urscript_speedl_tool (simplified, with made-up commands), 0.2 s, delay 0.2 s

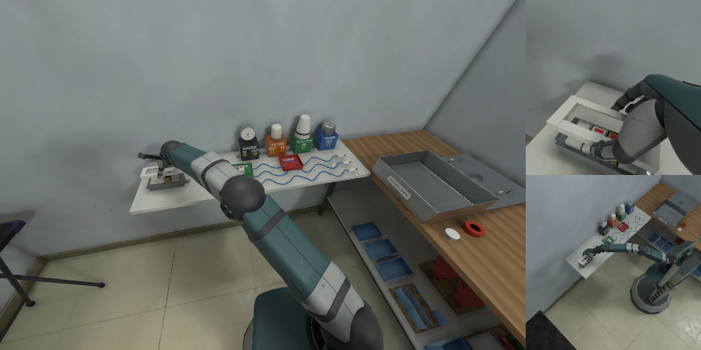R -446 529 561, -53 84 -11, -20 0 98, 33, tips 16 14 124, 16 79 125, 6 45 63. Base. Camera 623, 0 71 71, 100 0 0

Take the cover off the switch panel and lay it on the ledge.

speedl(in_tool([-0.115, -0.115, -0.074, -0.04, -0.01, 0.08]), a=5)
rq_move(205)
set_thumb([-0.005, -0.056, 0.025])
set_index([-0.007, 0.055, 0.029])
set_middle([0.000, 0.000, 0.000])
set_base([0.000, 0.000, 0.00])
